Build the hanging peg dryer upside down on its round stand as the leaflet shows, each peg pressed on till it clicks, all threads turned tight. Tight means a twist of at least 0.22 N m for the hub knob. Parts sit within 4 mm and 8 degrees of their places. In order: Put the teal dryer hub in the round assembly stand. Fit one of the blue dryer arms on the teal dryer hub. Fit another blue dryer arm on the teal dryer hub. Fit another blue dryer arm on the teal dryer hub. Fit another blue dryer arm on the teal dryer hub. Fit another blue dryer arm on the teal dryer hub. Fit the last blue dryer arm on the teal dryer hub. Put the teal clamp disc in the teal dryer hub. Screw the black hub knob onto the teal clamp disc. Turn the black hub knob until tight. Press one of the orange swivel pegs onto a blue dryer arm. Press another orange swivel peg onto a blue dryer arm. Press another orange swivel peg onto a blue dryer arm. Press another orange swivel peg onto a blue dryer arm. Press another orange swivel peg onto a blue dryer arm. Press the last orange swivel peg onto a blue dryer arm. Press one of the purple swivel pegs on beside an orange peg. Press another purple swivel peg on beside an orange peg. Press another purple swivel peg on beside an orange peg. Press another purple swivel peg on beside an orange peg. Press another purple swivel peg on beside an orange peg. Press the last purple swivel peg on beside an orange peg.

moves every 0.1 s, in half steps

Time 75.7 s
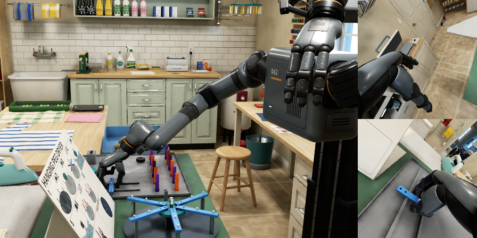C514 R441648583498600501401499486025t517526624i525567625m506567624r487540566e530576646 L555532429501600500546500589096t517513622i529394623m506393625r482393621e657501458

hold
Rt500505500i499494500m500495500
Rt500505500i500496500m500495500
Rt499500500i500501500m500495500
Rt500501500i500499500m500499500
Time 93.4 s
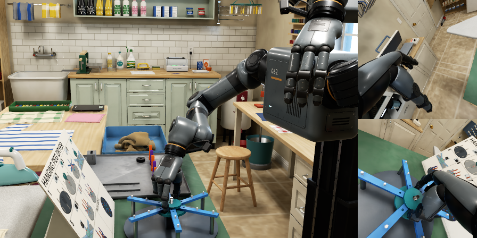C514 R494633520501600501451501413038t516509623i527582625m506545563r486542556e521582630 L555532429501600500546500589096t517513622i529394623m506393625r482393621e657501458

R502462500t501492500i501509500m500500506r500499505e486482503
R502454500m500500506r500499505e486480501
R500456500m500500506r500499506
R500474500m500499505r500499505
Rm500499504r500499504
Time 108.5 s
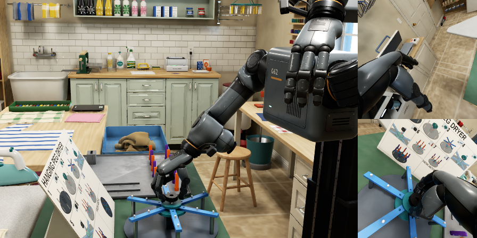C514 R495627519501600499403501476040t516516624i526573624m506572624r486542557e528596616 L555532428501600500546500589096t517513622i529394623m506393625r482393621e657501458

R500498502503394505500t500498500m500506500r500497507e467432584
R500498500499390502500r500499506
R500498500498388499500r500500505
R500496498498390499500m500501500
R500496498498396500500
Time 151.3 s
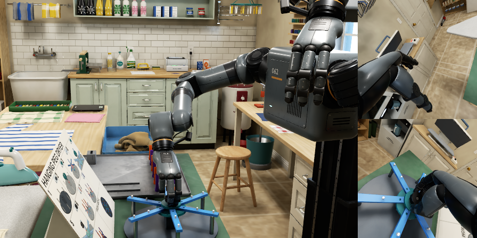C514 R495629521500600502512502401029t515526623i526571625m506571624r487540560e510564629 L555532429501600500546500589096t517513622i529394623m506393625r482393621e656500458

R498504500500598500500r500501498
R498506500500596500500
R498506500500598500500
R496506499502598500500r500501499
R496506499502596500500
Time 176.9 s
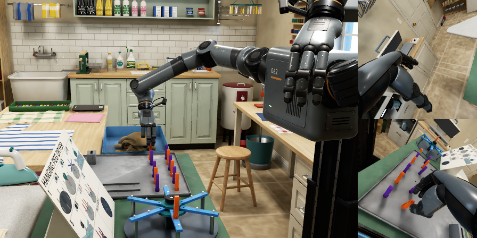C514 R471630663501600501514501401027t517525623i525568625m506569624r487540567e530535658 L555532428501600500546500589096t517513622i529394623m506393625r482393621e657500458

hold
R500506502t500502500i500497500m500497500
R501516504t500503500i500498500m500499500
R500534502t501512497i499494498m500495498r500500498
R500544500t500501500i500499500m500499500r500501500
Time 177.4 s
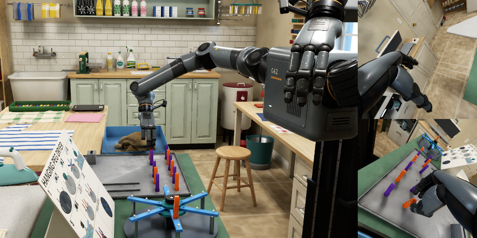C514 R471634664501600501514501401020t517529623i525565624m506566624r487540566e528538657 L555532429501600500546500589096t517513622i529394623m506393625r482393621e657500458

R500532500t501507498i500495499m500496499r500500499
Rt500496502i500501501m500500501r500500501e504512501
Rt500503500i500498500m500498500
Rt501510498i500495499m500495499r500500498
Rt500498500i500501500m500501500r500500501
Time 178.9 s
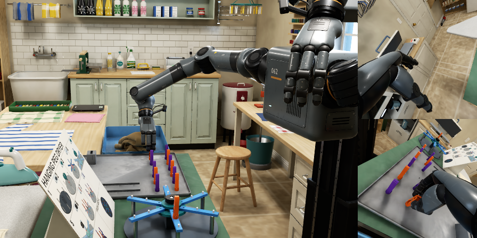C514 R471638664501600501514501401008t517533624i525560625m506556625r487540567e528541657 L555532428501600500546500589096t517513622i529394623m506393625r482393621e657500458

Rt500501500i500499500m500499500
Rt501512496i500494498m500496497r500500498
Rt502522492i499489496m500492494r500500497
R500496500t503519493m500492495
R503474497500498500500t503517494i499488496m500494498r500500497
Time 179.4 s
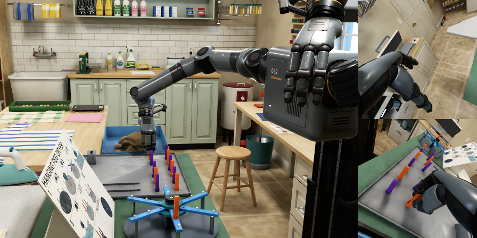C514 R471638664501600501514501401002t516538622i525560625m506551622r487540564e528541657 L555532429501600500546500589096t517513622i529394623m506393625r482393621e657500458

R510448491500496500500i499486495m500496499r500500497
R529436468500490500500t503518493r500500497
R550438443500484500500t504519493i499485495m500496498r500500497
R556448423500482500500t504521492i499484494m500495498r500500497
R549458410500482500500t505523490i499483493m500494497
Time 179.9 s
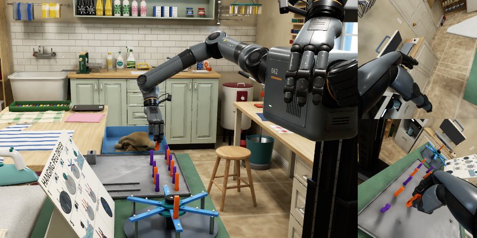C514 R480623653500600502524502403001t516538623i525560625m506550622r487540560e540525662 L555532429501600500546500589096t517513622i529394623m506393625r482393621e656500458

R539466404500480498500t505525489i498482492r500501498
R534472401500480498500i498481492m500493497
R529478398500478498500r500501499
R525478397498478499500m500494497r500501499
R524480394498478499500
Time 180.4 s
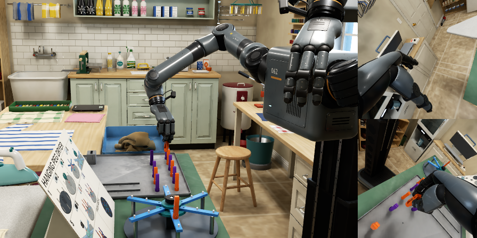C514 R489616625500600502543501410000t516538623i525560625m506549623r487542557e545518662 L555532429501600500546500589096t517513622i529394623m506393625r482393621e656500458

R524484394500478500500
R522486392500476500500
R518488393498476500500
R518490395498476500500
R518490395500476500500e450524479
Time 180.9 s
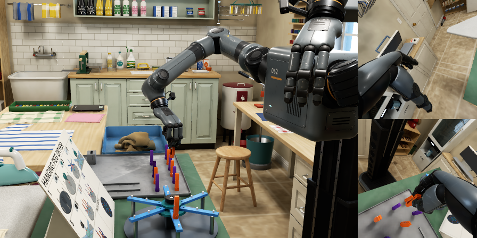C514 R495612595500600501562501422000t516538623i525560625m506549623r487542557e537523660 L555532428501600500546500589096t517513622i529394623m506393625r482393621e657500458

R520490394500476500500
R520490393498478500500i498480492m500495498r500501499
R522494392498478499500
R520496394500476500500
R522496394500478500500
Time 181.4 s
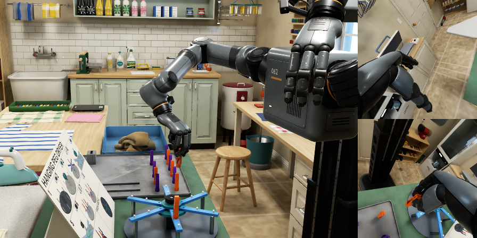C514 R500610566500600502578501438000t516538623i525560625m506549623r486543556e520533649 L555532429501600500546500589096t517513622i529394623m506393625r482393621e656501458

R522496394498480500500e437532433
R524498394498478500500e439530424
R524500395498478500500e443526417
R526504393498480500500 Le500500500
R526504395500482500500
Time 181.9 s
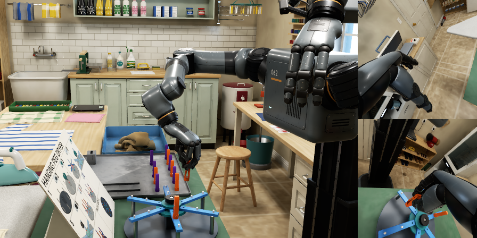C514 R507610537500600501589501455000t516538623i525560625m506549623r486543556e504541627 L555532428501600500546500589096t517513622i529394623m506393625r482393621e656501458

R529508397500482500500t506525489m500496498
R528516403498484500500
R521524423498488500500
R513530452498492500500
R507522478
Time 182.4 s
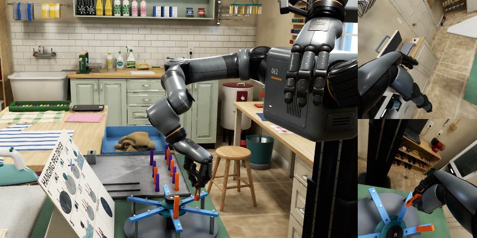C514 R513616514500600502594501467000t516538623i525560625m506549623r486543556e498548603 L555532428501600500546500589096t517513622i529394623m506393625r482393621e657500458

hold
hold
hold
Ri498479491m500497499
hold
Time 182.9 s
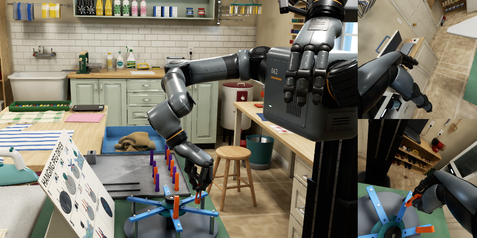C514 R513617513500600501595501467000t516538623i525560625m506549623r486543556e498549603 L555532429501600500546500589096t517513622i529394623m506393625r482393621e656501458

R498502499500506498500
R496504501499516494500
R497506503498522492500
R497506503498524492500
R496508501500526492500
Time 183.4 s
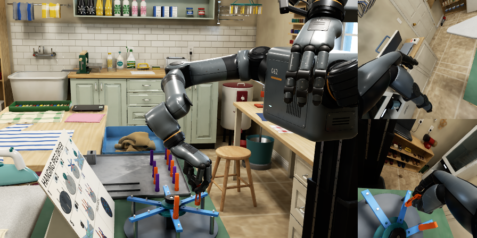C514 R513618513505600500588496454000t516538623i525560625m506549623r486543556e499551606 L555532429501600500546500589096t517513622i529394623m506393625r482393621e656501458

R496508499500526492500e503498522
R498506499499518494500e502496518
R498506500500508498500
R498506500
R500506500
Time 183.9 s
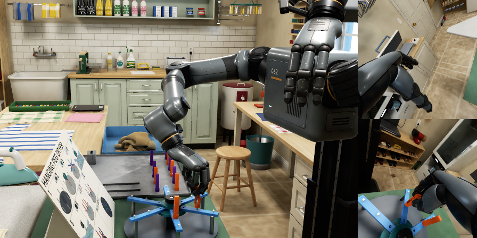C514 R512620513509600499581492442000t516538623i525560625m506549623r486543556e499551609 L555532428501600500546500589096t517513622i529394623m506393625r482393621e656501458

R500506500
hold
hold
hold
R500510500t506525489i498478490m500498499
R500516500
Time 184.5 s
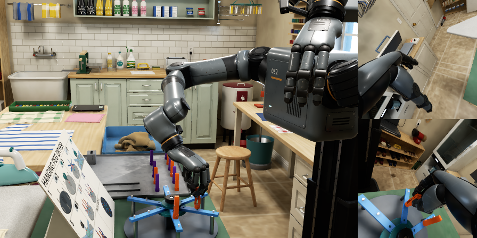C514 R512621513509600499581492442000t516538623i525560625m506549623r486543556e500551609 L555532428501600500546500589096t517513622i529394623m506393625r482393621e656501458

R500520502
R500522502500500500500
R499520502
hold
hold
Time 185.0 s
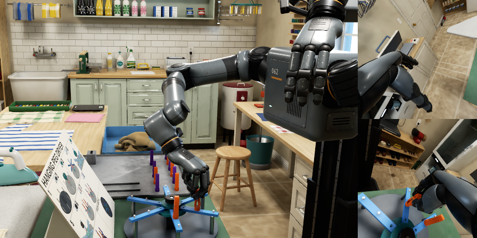C514 R512622513508600498581492442000t516538623i525560625m506549623r486543556e500552609 L555532429501600500546500589096t517513622i529394623m506393625r482393621e656501458

hold
R500508500t503513496i499488496m500499500
R500502500t500501500i500499500m500499500
R500500500t500499500i500501500m500501500
R500496500t500499500i500502500m500502500
R500480502t500498500i500502500m500503500
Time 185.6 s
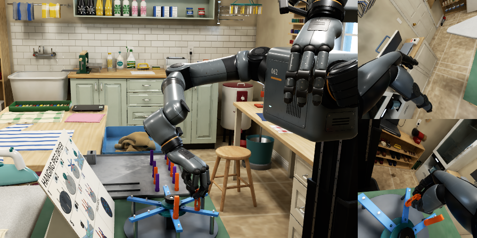C514 R512621513509600499581492442005t516535623i525562625m506551623r486543556e500552609 L555532428501600500546500589096t517513622i529394623m506393625r482393621e656501458

R500462502t500498500i500502500m500504500
R501450504500498500500t500492500i501507500m500514501r500498504
R499448515500494500500t501491500i501507499m500516501r500497506
R491462549500486502500i500504499r500498508e504472534
R485480584500478502500e511472553
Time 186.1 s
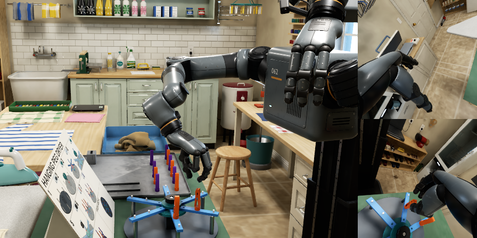C514 R511610520508600499585493448025t517527623i526569624m506567624r487540563e500546614 L555532428501600500546499589096t517513622i529394623m506393625r482393621e657500458

R481496601500474502500t500498500r500500504
R480510607500470502500m500501500
R482518605501468504500r500500502
R483522601501468504500e521490546
R483528603503466503500e520486540
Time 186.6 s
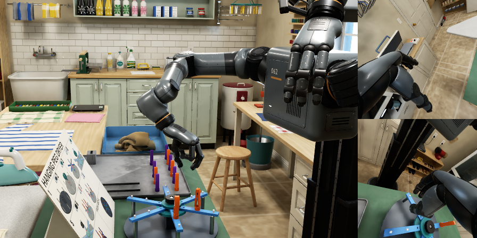C514 R506613549505600500596496474027t517525623i526569624m506569624r487540567e505543630 L555532429501600500546500589096t517513622i529394623m506393625r482393621e656501458

R481530601503466503500 Le500500500
R481534601500466502500
R483538601500468502500
R482544599501470504500
R482548591501474504500
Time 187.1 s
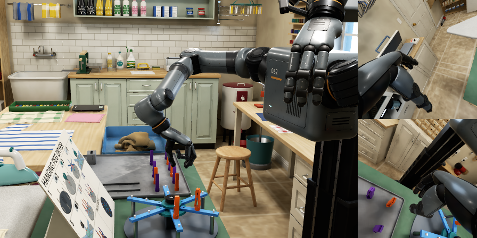C514 R500623576502600501600498503027t517525623i526569624m506569624r487540567e512541641 L555532429501600500546500589096t517513622i529394623m506393625r482393621e656501458

R490550568500480502500
R494544545500484502500
R495528522
R497510505502498500500
hold
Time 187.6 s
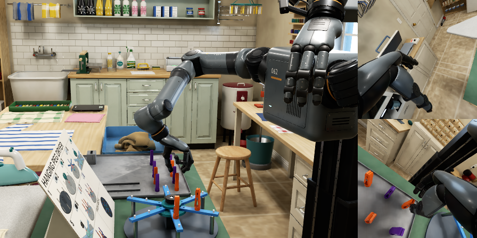C514 R499631584501600501599498513027t517525623i526569624m506569624r487540567e514543644 L555532428501600500546500589096t517513622i529394623m506393625r482393621e656501458

hold
R502506500t500502500i500498500m500498500
R502516500500500502500i500499500m500499500
R500532500t501511498i500495499m500495498r500500498
R500542500t500502500i500497500m500497500r500499500
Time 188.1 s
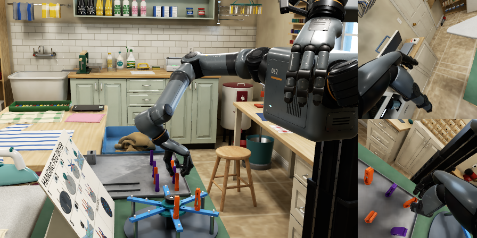C514 R499636584501600502599499513018t517531622i525566624m506565623r487540566e514545643 L555532428501600500546500589096t517513622i529394623m506393625r482393621e656501458

R500530500t501507498i500496499m500496499r500500499
Rt499497501i500501501m500500501r500500501
R500502500t500502500i500499500m500499500
Rt501510498i500495499m500495499r500501498
Rt500501501i500497500m500498501r500500501
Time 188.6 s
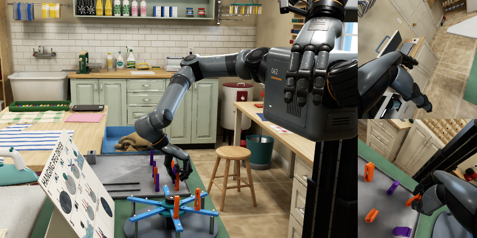C514 R499638584501600502599499513009t518536622i525562624m506561623r487541565e513548642 L555532428501600500546500589096t517513622i529394623m506393625r482393621e656501458

Rt499500502i500497501m500497501r500500501
Rt499494502i500503501m500497501
Rm500495500
Rm500495500
Rm500495500
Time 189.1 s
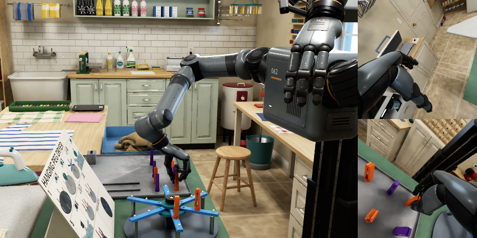C514 R499638584501600502599499513014t516531624i525565625m506556625r487540567e513548642 L555532428501600500546500589096t517513622i529394623m506393625r482393621e656501458

Rm500495500
Rt501510498i500495499m500497498r500500499
Rt502521493i499489497m500493495r500500497
Rt500505500i500495500m500499500r500499500
Rt500499500i500499500m500501501r500500501
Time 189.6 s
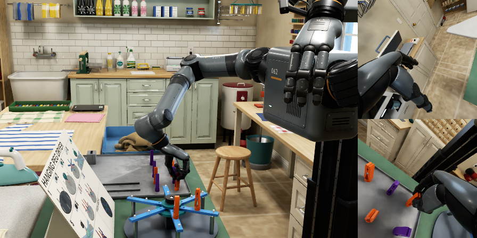C514 R499638584501600502599499513002t516538623i525562625m506551623r487540566e513548642 L555532428501600500546500589096t517513622i529394623m506393625r482393621e656501458

Rt502509497i499493497m500497499r500500499
Rt503521491i499489495m500492495r500500497
Rt503516494i499492497m500494497r500500497
R500496500i499490497r500500497
R499474496500504500500r500500497
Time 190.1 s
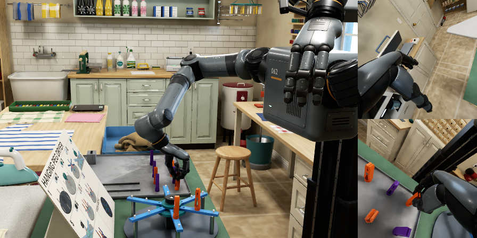C514 R499637584501600502599499512000t517540622i525562624m506548622r487540562e514547642 L555532428501600500546500589096t517513622i529394623m506393625r482393621e656501458

R497448488500508500500m500496498
R491436463500516500500r500500497e493472496
R483436436500526500500t503515494i499488496m500495497
R478444417500532498500t503518493i499487496m500494497r500501497
R476454409500534498500t503519492i499486495
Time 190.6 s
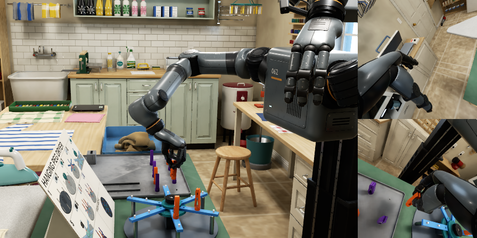C514 R495621569501600502600499491000t517540622i525561624m506547622r487541558e511543639 L555532428501600500546500589096t517513622i529394623m506393625r482393621e656501458

R474462408498536500500t504522490i499485494m500493496
R476468409498538500500r500501499
R476472409498538500500i499484494m500492496e475498455
R476478409498536500500m500493496r500502499
R476482407499536502500
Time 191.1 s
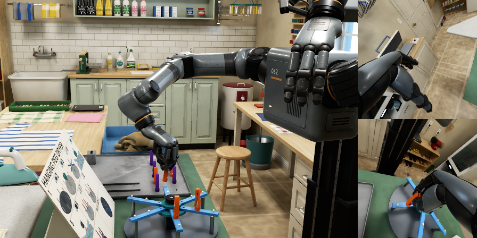C514 R488614543501600501590500457000t517540622i525561624m506546621r486543556e504544627 L555532429501600500546500589096t517513622i529394623m506393625r482393621e656501458

R476484407500538500500
R475486403498538500500
R474492399499536502500
R472500402499534502500e485506436
R473508404499532502500e489506435
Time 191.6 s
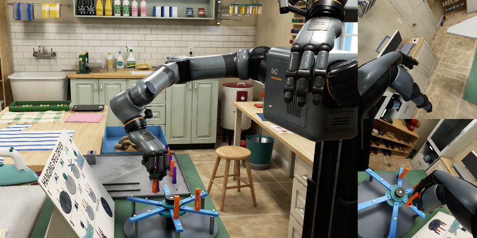C514 R481612516501600501571501429000t517540622i525561624m506546621r486543556e499546610 L555532429501600500546500589096t517513622i529394623m506393625r482393621e656501458

R480522427499524502500e494512448
R489534455499516502500e498516467
R493526481
hold
R499502504500500500500
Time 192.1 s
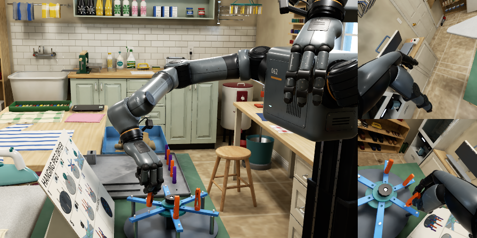C514 R479617508500600501563501423000t517540622i525561624m506546621r486543556e498549601 L555532428501600500546500589096t517513622i529394623m506393625r482393621e657500458

R500500502500500500500
R500500500500502500500
R496502501499510496500
R495506503496518493500
R495508505496522491500
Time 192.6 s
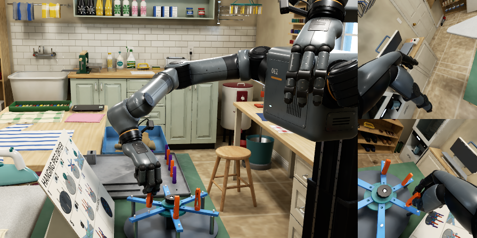C514 R479618508504600499556498417000t517540622i525561624m506546621r486543556e498549603 L555532428501600500546500589096t517513622i529394623m506393625r482393621e657500458

R495506505498522490500
R495506503498522490500
R496506501496520493500
R496506501497514495500
R498506500
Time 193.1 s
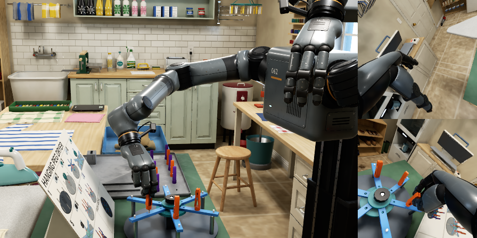C514 R478619509510599496541492409000t517540622i525561624m506546621r486543556e499551607 L555532428501600500546500589096t517513622i529394623m506393625r482393621e656500458

R500506500500500500500
R500506500
hold
R500502502
hold
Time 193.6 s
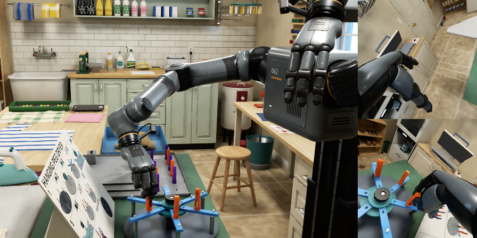C514 R478620508510599496541492409000t517540622i525561624m506546621r486543556e499552607 L555532428501600500546500589096t517513622i529394623m506393625r482393621e657500458

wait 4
Rt504521491i499483494m500493496
hold
hold
R498510500
R498520500e498500492
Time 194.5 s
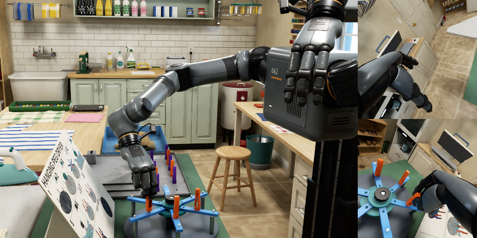C514 R478621508510599496541492409000t517540622i525561625m506546621r486543556e499552607 L555532428501600500546500589096t517513622i529394623m506393625r482393621e657500458

R500522502e499502494
R500524502
R499522502
hold
R500510502
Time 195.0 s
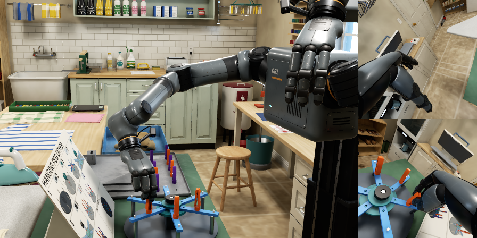C514 R478623508510599495541492409000t517540622i525561625m506546621r486543556e499552606 L555532429501600500546500589096t517513622i529394623m506393625r482393621e656501458

R500504502
R497504505
R496504507i499482493
hold
hold
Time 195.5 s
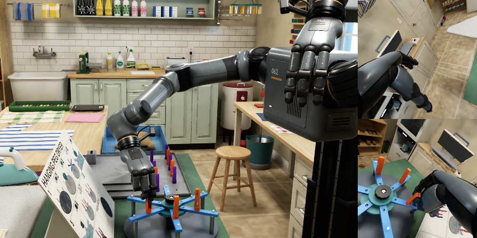C514 R477622509510599496541492409000t517540622i525561625m506546621r486543556e499552607 L555532428501600500546500589096t517513622i529394623m506393625r482393621e656501458

hold
R499502502t502511496i499491497m500496498
Rt500501500i500499500m500499500
R499500502t500499500i500501500m500501500
R499496502t500499500i500501500m500502500
R500480502t500498500i500501500m500502500
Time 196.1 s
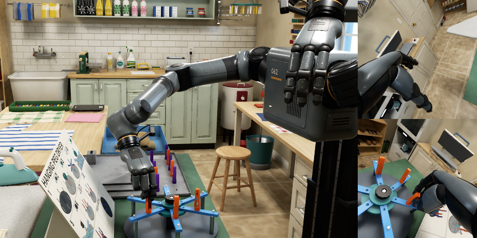C514 R477622509510599496541492409001t517538622i525564625m506548622r486543556e499552607 L555532428501600500546500589096t517513622i529394623m506393625r482393621e656501458

R500462502t500497500i500502500m500503500
R501450506500498500500t500491500i501508499m500514501r500498504
R504448518502494500500t500489501i501510499m500518502r500497506
R507460556500488502500t500491501i501506500m500516502r500497507e507476546
R511478596500480502500t500494501i500501500r500499506e514476567
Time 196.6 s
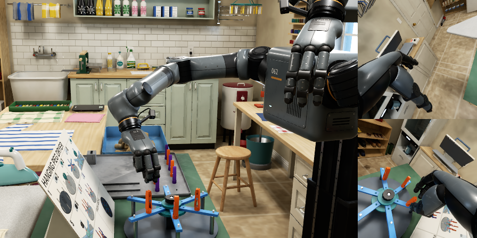C514 R478610518509600497547493412026t517527623i526573625m506566624r487540563e500546614 L555532428501600500546499589096t517513622i529394623m506393625r482393621e656501458

R512492618500474502500i500496500r500500504e522484575
R512498627500470502500i500496500e528490576
R512506627502468500500i500497500m500501500r500500502e531490569
R513508624502468500500r500500501e531486560
R513512622502466501500i500499500e535488560
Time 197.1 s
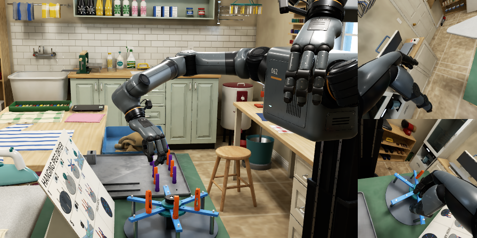C514 R481610552508600500570494428027t517525624i526569625m506569624r487540567e507542634 L555532429501600500546500589096t517513622i529394623m506393625r482393621e656500458

R513512622500464502500e532484550
R514514626500464502500
R514516628502464501500
R512518627502462501500
R511518625500462502500
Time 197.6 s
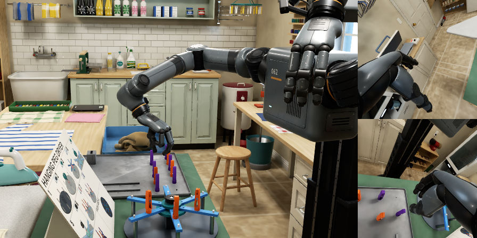C514 R484614586505600502590496456027t517525624i525569625m506569624r487540567e517538647 L555532429501600500546500589096t517513622i529394623m506393625r482393621e656501458

R513520622500464502500
R513522622502464501500e534480529
R513522624500464502500e535474527
R511524625500466502500
R513528624500466502500
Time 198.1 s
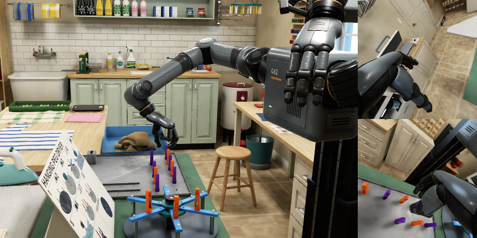C514 R487620620502600502599498487027t517525624i525569625m506569624r487540567e527532656 L555532428501600500546500589096t517513622i529394623m506393625r482393621e656501458

R513528622500468502500
R512532618500472502500
R510536611500474502500
R508538586500480502500
R505534556500486502500
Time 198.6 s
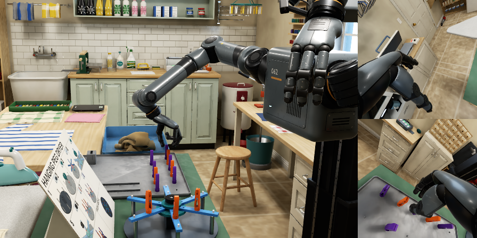C514 R490628648501600501599499511027t517525624i525569625m506569624r487540567e534531660 L555532429501600500546500589096t517513622i529394623m506393625r482393621e656501458

R503522528
R502508508502498500500
hold
hold
hold
hold
